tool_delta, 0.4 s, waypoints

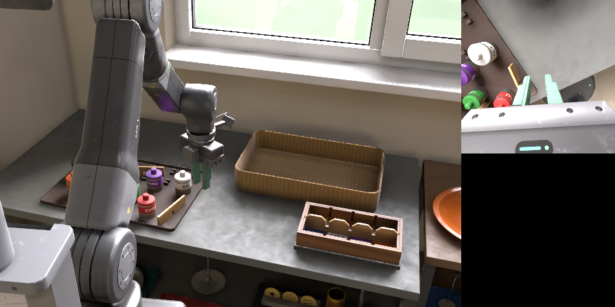R -71 743 1101, -2 100 0, 73 1 -68, 24. Base. Camera 858, 0 51 86, 100 0 0

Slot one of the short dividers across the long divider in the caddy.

R466437518499501479500 B500500500
